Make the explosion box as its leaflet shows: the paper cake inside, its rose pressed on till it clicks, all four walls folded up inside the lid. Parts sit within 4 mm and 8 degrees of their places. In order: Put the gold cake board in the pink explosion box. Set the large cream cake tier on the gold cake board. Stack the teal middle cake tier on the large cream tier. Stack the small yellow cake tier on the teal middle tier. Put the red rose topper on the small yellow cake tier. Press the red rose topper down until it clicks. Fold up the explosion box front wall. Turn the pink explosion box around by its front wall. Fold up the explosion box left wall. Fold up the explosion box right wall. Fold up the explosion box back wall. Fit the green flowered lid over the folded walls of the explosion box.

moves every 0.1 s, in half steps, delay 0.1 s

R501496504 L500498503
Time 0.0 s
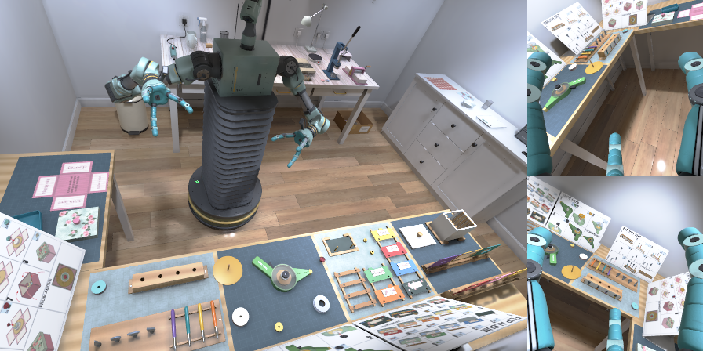C546 R444637431546510412411510455142t500418647i571541647m429541647e374677513 L562690470433522429425482564142t500582647i571459647m429459647e618713570

R501502504 L500502503
R501516504e500516500 L500516503e499518499
R500536503e500536500 L503536503e500536500
R500554503e500556500 L503556503e499554501
R501564501e501566501 L501566501e497562503
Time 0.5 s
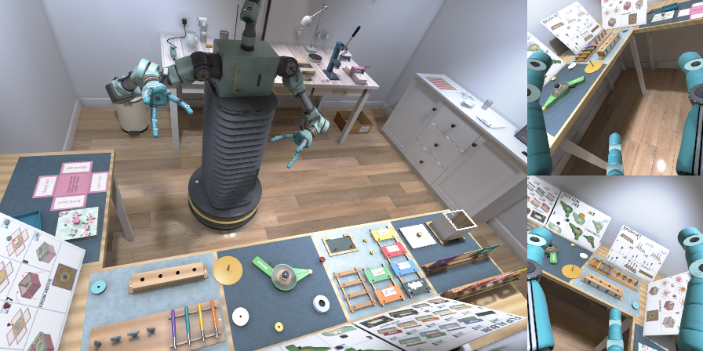C546 R444640431546510412411510455142t500418647i571541647m429541647e374681514 L562693470433522429426482564142t500582647i571459647m429459647e618717570

R501560501e501562501 L501562501e499560501
R501554504e500556500 L500554503e499556499
R501546504e497550497 L500546503e502554496
R501536504e496538493 L500534503e503548492
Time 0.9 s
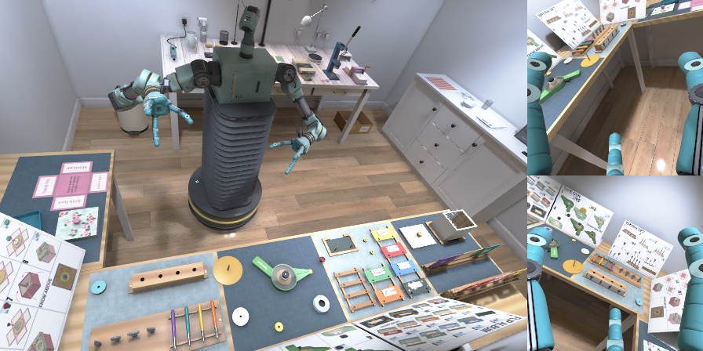C546 R444649431546510412411510455142t500418647i571541647m429541647e375689514 L562702470433522429425482564142t500582647i571459647m429459647e617724570

L501520501
hold
R500498503
hold
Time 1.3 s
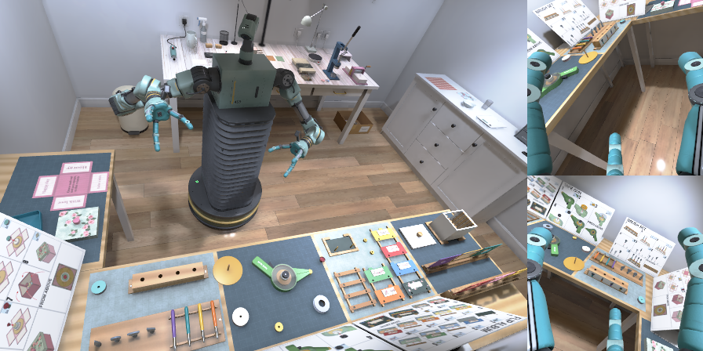C546 R444654431546510412411510455142t500418647i571541647m429541647e374694513 L562707470433522429425482564142t500582647i571459647m429459647e618730569

hold
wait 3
Re491486508
Re487478512
R504496504t500504500i497498500m503498500e485474513 Lt500496500i496502500m504502500
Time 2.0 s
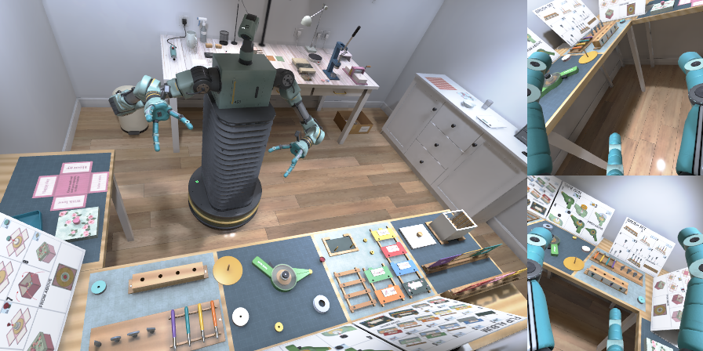C546 R444654431546510412411510455142t500418647i571541647m429541647e373693514 L562707470433522429425482564142t500582647i571459647m429459647e618730569

R514492509497494497500t500512500i490494500m510494500e491482508 Lt500488500i489506500m511506500
R529484514496486493500i490494500m510494500 L501496504t500488500i490506500m510506500
R552472528494472484500t500509499i491495499m509495499 Lt500490500i491506500m509506500
R577458541493460477500t500506500i491495500m509495500 Lt500494500i491506500m509506500
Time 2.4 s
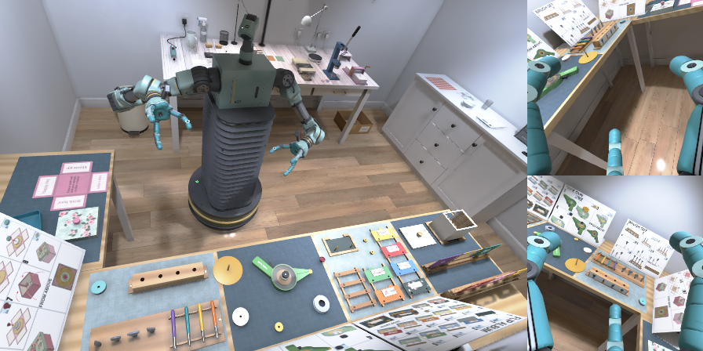C546 R446654431548509413412511453127t500429647i562536647m438536647e372691515 L562707470433522429425482564126t500571647i561464647m439464647e618730569

R598440557489446467500t500505500i490495500m510495500 Lt500495500i490505500m510505500
R611424572488436460500t500506500i490494500m510494500 Lt500495500i490505500m510505500
R610410586487428453500t500507500i490494500m510494500 Lt500494500i490505500m510505500
R604402594488426448500t500508500i490494500m510494500 Lt500492500i490506500m510506500
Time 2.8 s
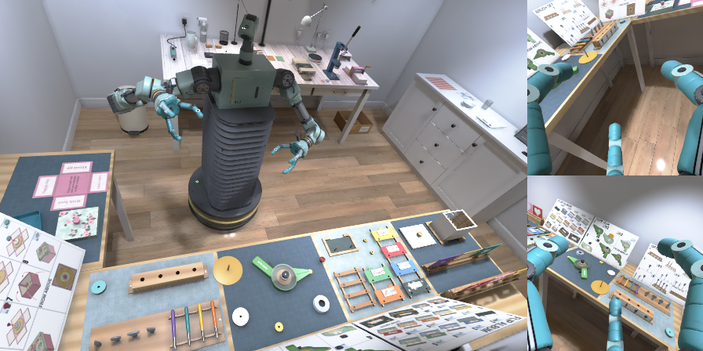C546 R462644440572494430433521429101t500438647i549528647m451528647e374691510 L562707470433522429425482564101t500563647i549472647m451472647e618730570

R586396598493428444500t500508500i490494500m510494500 Lt500492500i490506500m510506500
R567392595496430442500t500508500i490494500m510494500 Lt500491500i490506500m510506500
R549388590500432438500t500508500i490494500m510494500e533502438 Lt500492500i490506500m510506500
R535384584506434435500t500509500i490494500m510494500e554524419 Lt500492500i489506500m511506500
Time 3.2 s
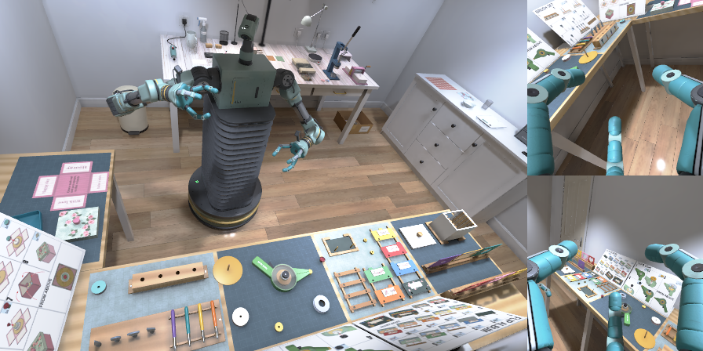C546 R476628456587468463473532409076t500448647i537521647m463521647e377689503 L562707470433522429425482564075t500552647i537479647m463479647e618730570

R523386571513436434500t500511500i495497500m505497500e574540406 Lt500489500i489506500m511506500
R513390559520438436500t500512500i496498500m504498500 Lt500488500i489507500m511507500
R505398538527442438500t500512500 Lt500488500i489507500m511507500
R500406518536446441500t500506499i490494497m510494497 Lt500487499i495503499m505503499
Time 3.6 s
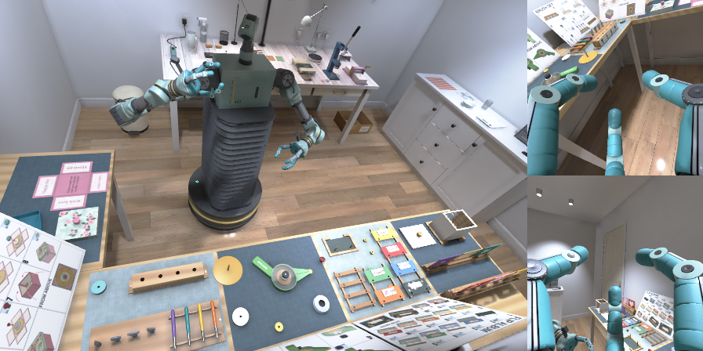C546 R480612466581443485511539409057t500459647i530517647m470517647e384693493 L562707470433522429425482564050t500540647i526485647m474485647e618730570

R502420496542452445500t500502500i499500500m501500500 Lt500487499i494503499m506503499
R503434473549458450500t500501500 Lt500487500
R510452451557464456500 Lt500496498i492505497m508505497
R519470432564470464500 Lt500499500i499501500m501501500
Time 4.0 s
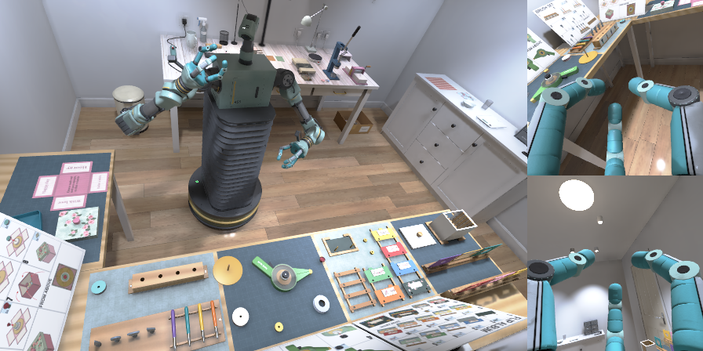C546 R479597465561421490551549429049t500466647i527516647m473516647e394690480 L562707470433522429425482564025t500523647i517490646m483490646e618730570

R534494415571478474500 Lt500496499i496502499m504502499
R544516403573484482500 Lt500485495i485508492m515508492
R559542398577490492500 Lt500497501i502499501m498499501
R567566396578496502500
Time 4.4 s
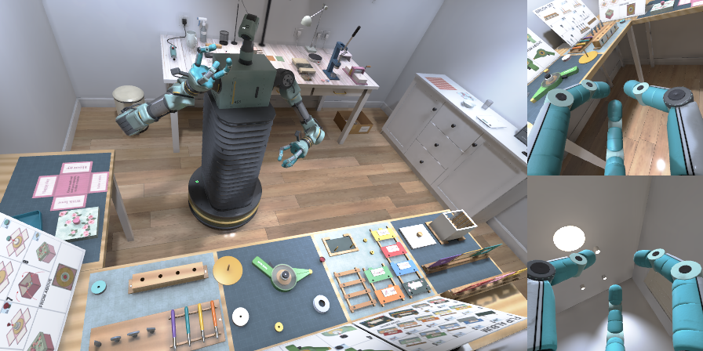C546 R484596451551420467567561457050t500467647i528517647m472517647e399684474 L562707470433522429425482564005t500514643i507496642m493496642e618730570

R574588400579500512500 Lt500506503
R578608408577504522500
R576624420572508529500
R571636433569510535500
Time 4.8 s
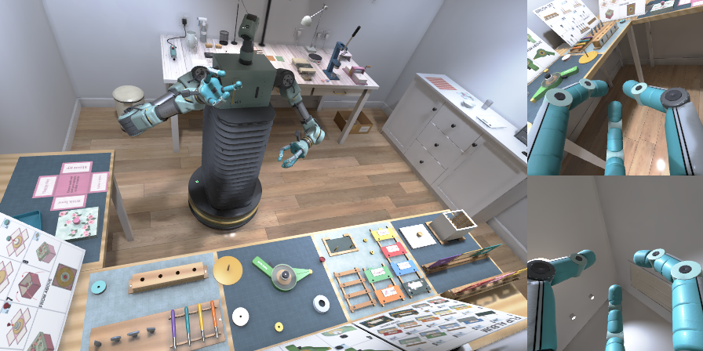C546 R495610435555443439564576486050t500467647i528517647m472517647e404679469 L562707470433522429425482564021t500519647i516491646m484491646e618730570

R564648445564510541500
R556656457563512546500
R543662470558512552500
R532664482555512555500
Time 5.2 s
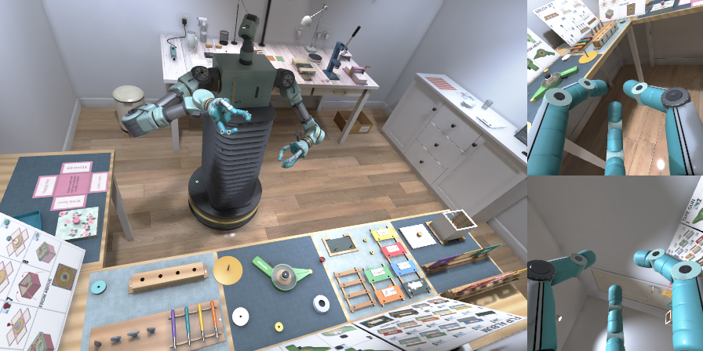C546 R504631426559474423549587509050t500467647i528517647m472517647e408678466 L562707470433522429425482564022t500520647i516491646m484491646e618730570

R519668494552512561500
R507670505549510563500
R494668514546510569500
R480666523545508573500
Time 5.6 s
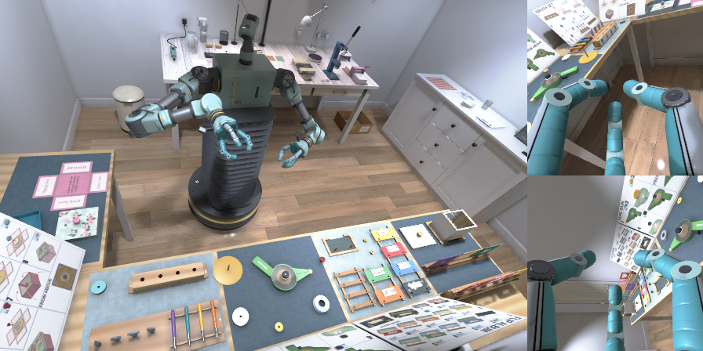C546 R508659423555515418523592532050t500467647i528517647m472517647e412675463 L562707470433522429425482564022t500520647i516491646m484491646e618730570

R470652527540506571500
R465636529535504565500
R468606527527502554500
R475576523521502541500
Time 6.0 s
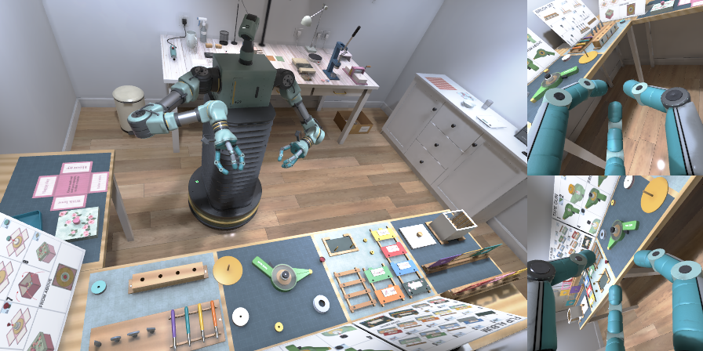C546 R504687427537554424488584554050t500467647i528517647m472517647e415673461 L562707470433522429425482564022t500520647i516491646m484491646e618730570

R482546516
R491522511506500513500
hold
hold
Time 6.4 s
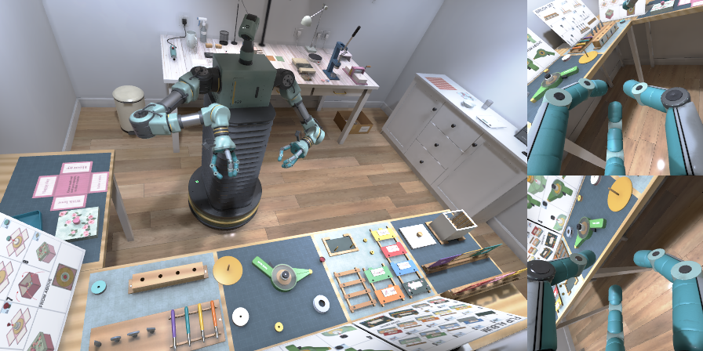C546 R501695429529564428477577559050t500467647i528517647m472517647e416672460 L562707470433522429425482564022t500520647i516491646m484491646e618730570

hold
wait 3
R500494503 L499496501
L498494504
hold
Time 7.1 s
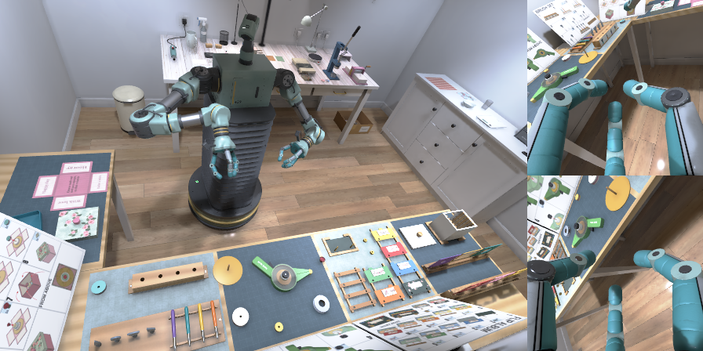C546 R501695429528564429476577559050t500467647i528517647m472517647e417672460 L562707470433522429425482564022t500520647i516491646m484491646e618730570

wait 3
L499496501
L496492501499502501500
L491486502497502506500e502498493
L486476502495504510500e505496493
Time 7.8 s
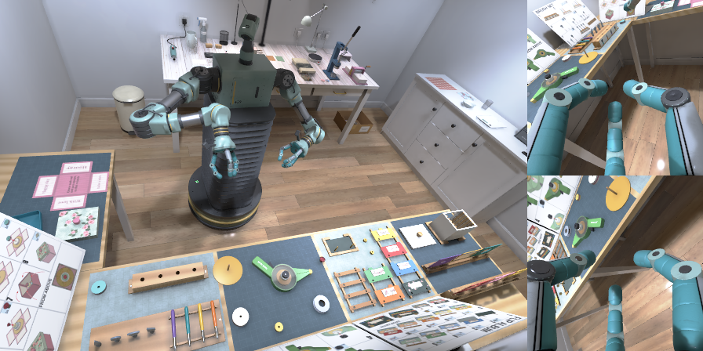C546 R501695429528564429476577559050t500467647i528517647m472517647e417672460 L562706470433522429426482564022t500520647i516491646m484491646e618730570

L480466505495506515500e506494492
L476456506493508519500e508490490
L473446509492510524500e509488489
L470438508491510529500e511486488
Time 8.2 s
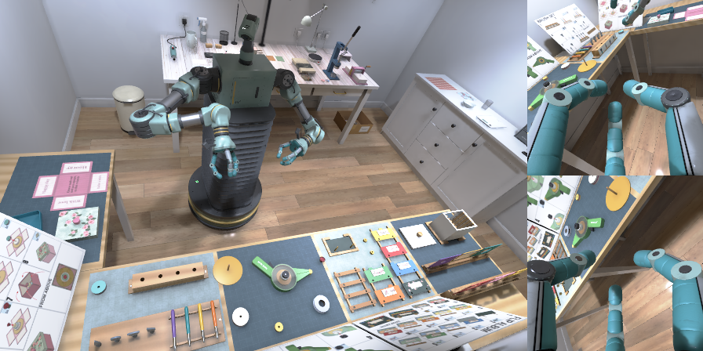C546 R501695429528564429476577559050t500467647i528517647m472517647e417672460 L559701471429514431429478567022t500520647i516491646m484491646e619729568

L470430508491510535500e512486486
L471422510492510539500e513484485
L473414511494512544500e516480482
L478408512496512549500e516478482
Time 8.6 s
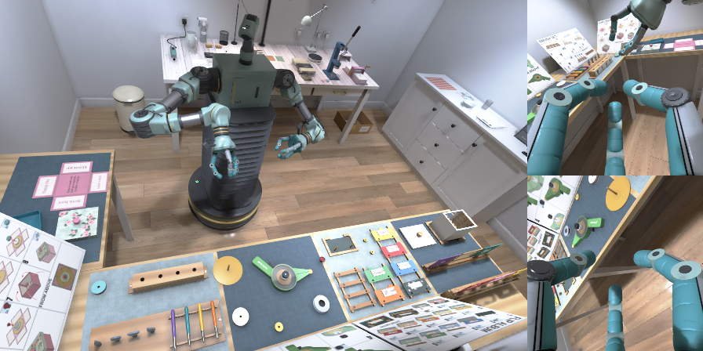C546 R501695429528564429476577559050t500467647i528517647m472517647e417672460 L554690472425498434438469572022t500520647i516491646m484491646e622726567

L484404509499510552500e517476480
L493404507501508558500e515476481
L500404503507508561500e517474480
L510408496510506564500e517474480
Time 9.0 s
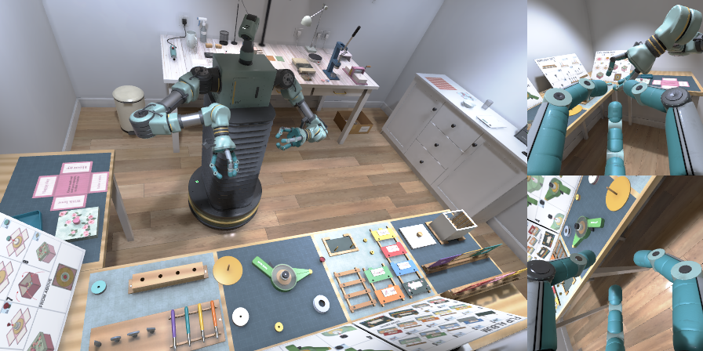C546 R501695429528564429476577559050t500467647i528517647m472517647e417672460 L552677473424479438451456575022t500520647i516491646m484491646e624723565

L520414490517502566500e517472480
L531424480521498568500e517472480
L540436472526496568500
L547454463533492567500
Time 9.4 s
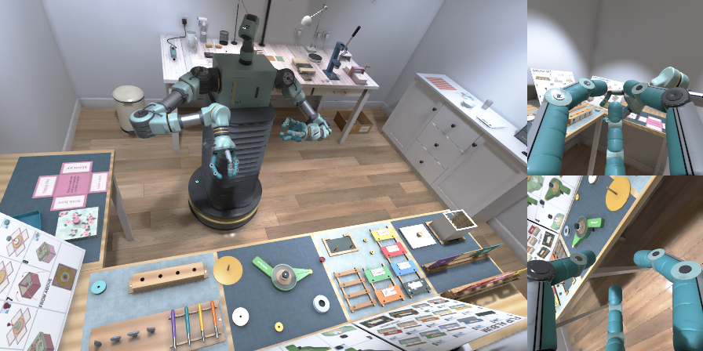C546 R501695429528564429476577559050t500467647i528517647m472517647e417672460 L555661471436457437475434571022t500520647i516491646m484491646e628717561

L553472455539488564500e517468480
L558492448545484562500e518466481
L559516443550480558500e514468482
L559538443554478554500e516464482
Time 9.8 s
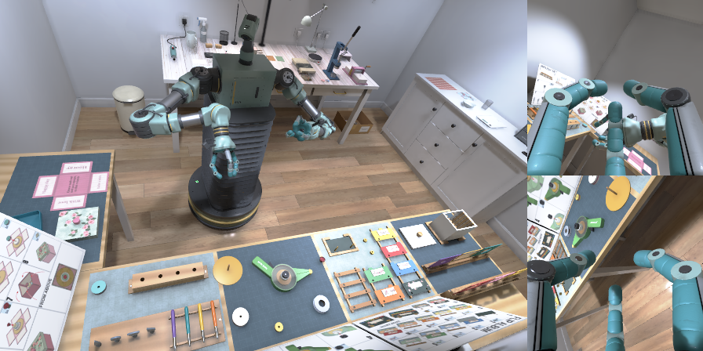C546 R501695429528564429476577559050t500467647i528517647m472517647e417672460 L564657463456453424497416554022t500520647i516491646m484491646e631711558

L559558446557474548500
L559576452562472541500
L557592462565470536500e518460487
L555604474567470529500e518458490
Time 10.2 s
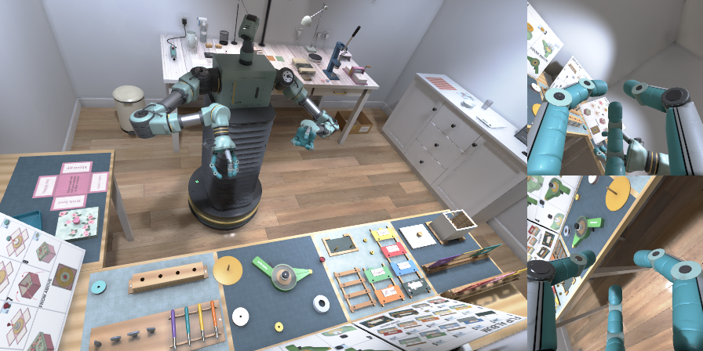C546 R501695429528564429476577559050t500467647i528517647m472517647e417672460 L573665455475467409514406531022t500520647i516491646m484491646e633707557

L553612487567468520500e516460491
L551616500566468513500e515460489
L549616512565470509500e513462491
L547614525562470503500e513466494
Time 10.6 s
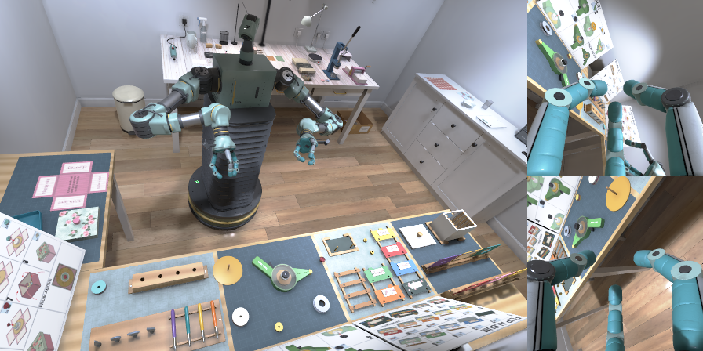C546 R501695429528564429476577559050t500467647i528517647m472517647e417672460 L583685451495503400525403496022t500520647i516491646m484491646e636700555

L544606536559472500500e510470493
L543598545555474496500e510468493
L541588549553478493500
L539578551550480490500
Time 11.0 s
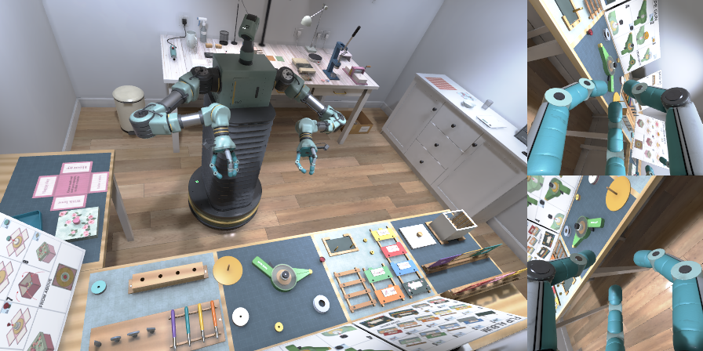C546 R501695429528564429476577559050t500467647i528517647m472517647e417672460 L589701455508530405527408473022t500520647i516491646m484491646e637696555

L536566551544482489500
L532554550540486488500
L529546547535488488500e506480497
L525536542529490490500
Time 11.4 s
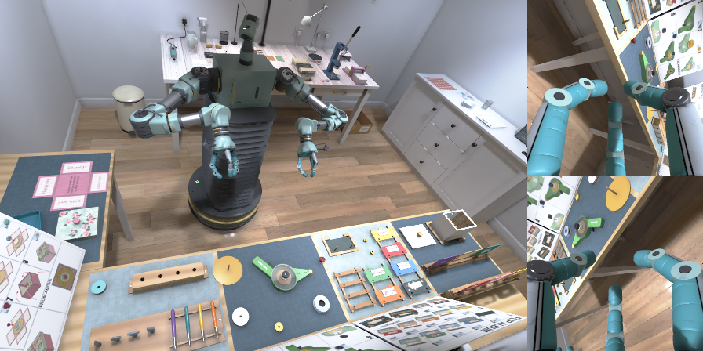C546 R501695429528564429476577559050t500467647i528517647m472517647e417672460 L596713463519552417526415453022t500520647i516491646m484491646e639693555

L521528538525492491500
L517520531520494493500
L513514523514496495500
L508506515
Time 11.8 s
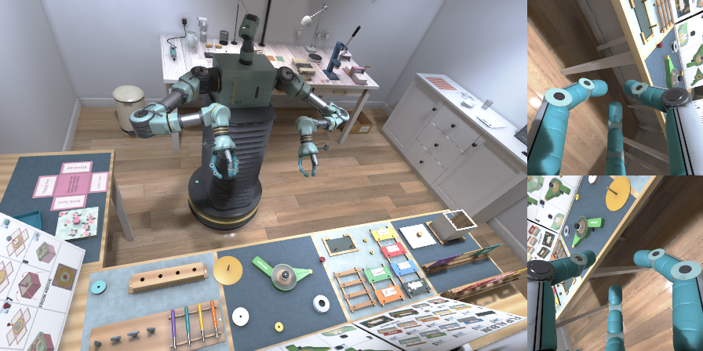C546 R501695429528564429476577559050t500467647i528517647m472517647e417672460 L600720470527563427524422442022t500520647i516491646m484491646e640690555

L502502509504498499500
hold
hold
hold
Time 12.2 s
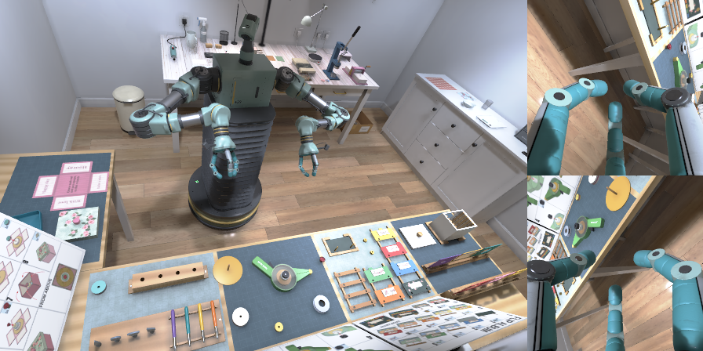C546 R501695429528564429476577559050t500467647i528517647m472517647e417672460 L601720471528564429524423440022t500520647i516491646m484491646e640690555

hold
B501499497
B503497490
B506495480
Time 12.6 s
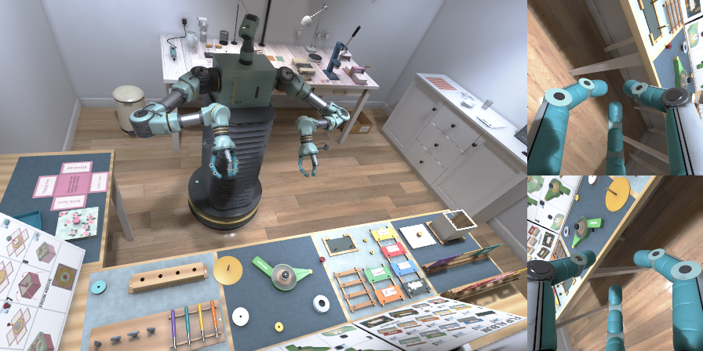C546 R499695429528564428477577560050t500467647i528517647m472517647e415672461 L599720470527564428523424440022t500520647i516491646m484491646e639690553

B509492470
B511489461
B513486453
B516484445
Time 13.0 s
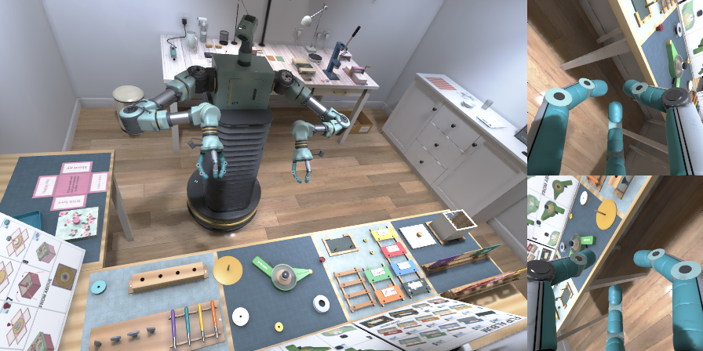C546 R485695425521564426482577561050t500467647i528517647m472517647e406672463 L588721456520565426518424438022t500520647i516491646m484491646e636690539

B518482438
R497498503 B519480431
B520479426
B521478422
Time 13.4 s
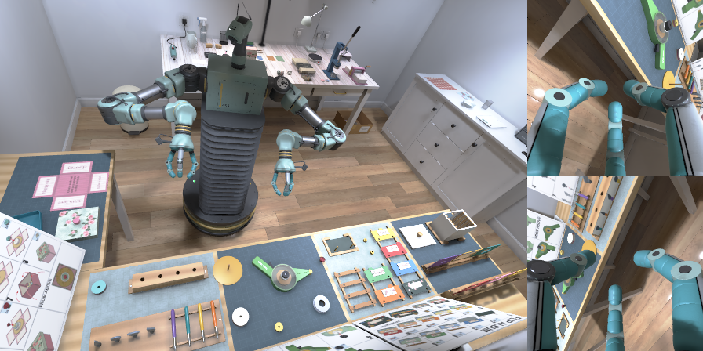C546 R453695421507564423494577564050t500467647i528517647m472517647e383672473 L560721433506565424506424436022t500520647i516491646m484491646e623690507

B522476419
B523475417
B523476416
B523476416
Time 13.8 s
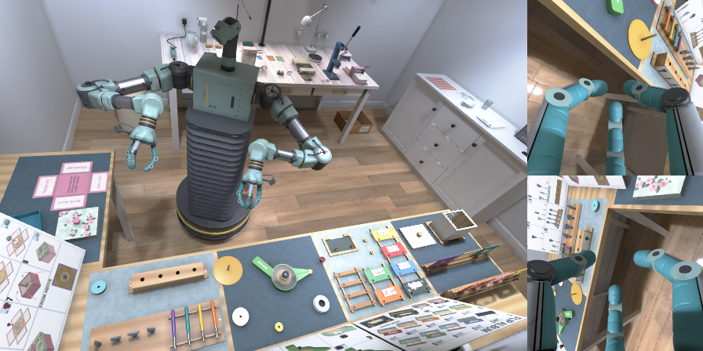C546 R406695426486564424511577563050t500467647i528517647m472517647e351672497 L513721409486565425488424436022t500520647i516491646m484491646e591690459

B522476418
B522477421
B521478425
B520480429
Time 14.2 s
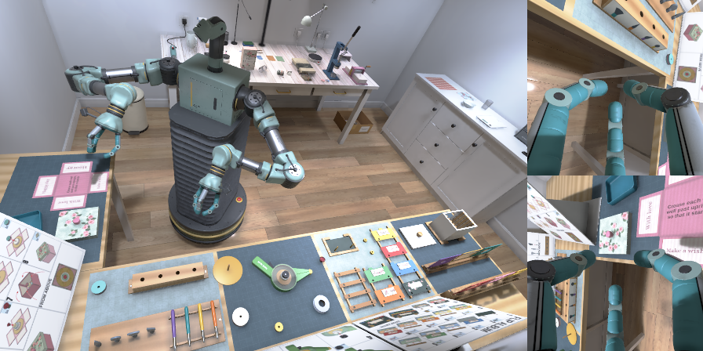C546 R373695439471564429524577559050t500467647i528517647m472517647e336672516 L474720399471565430476424440022t500520647i516491646m484491646e565690436

B518481435
B516484442
B514486450
B512488458
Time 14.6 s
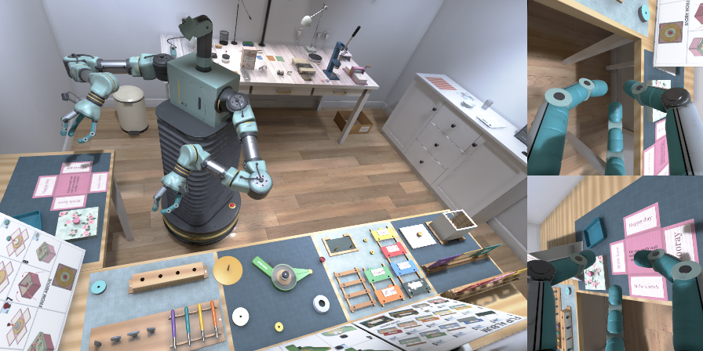C546 R343695457457564436536577553050t500467647i528517647m472517647e322672544 L434720398457565437464424446022t500520647i516491646m484491646e526690414

B509490467
B507493476
B504496486
hold
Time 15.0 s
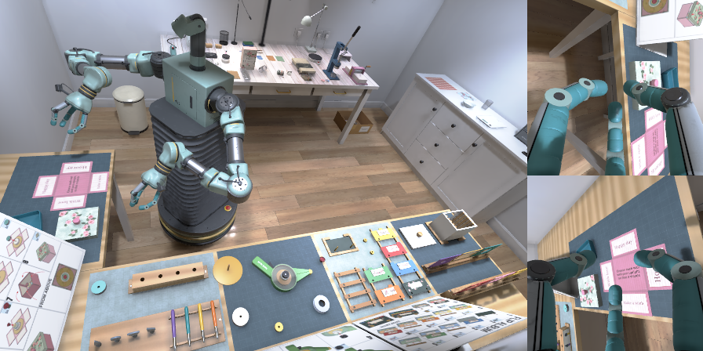C546 R333695466453564439540577550050t500467647i528517647m472517647e318672554 L419720400453565440460424449022t500520647i516491646m484491646e512690408

hold
R505496487500504500500t500499500i502501500m498501500 B500500500
R502498469500510500500t500490500i509505500m491505500
R497508440501522499500t500482500i516509500m484509500
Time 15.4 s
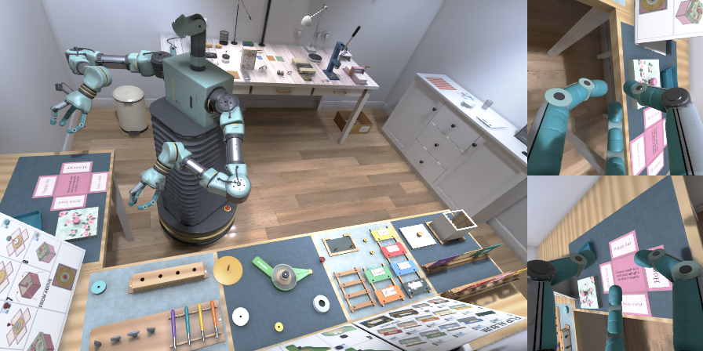C546 R334695465452564440540577550052t500466647i529517647m471517647e318672554 L420720400452564440460424449022t500520647i516491646m484491646e512690408

R496518415501532499500t500477500i521512500m479512500
R500538392501542499500t500475500i523513500m477513500
R500558378501548499500t500477500i524513499m476513499
R500582378501554499500t500477500i521512499m479512499
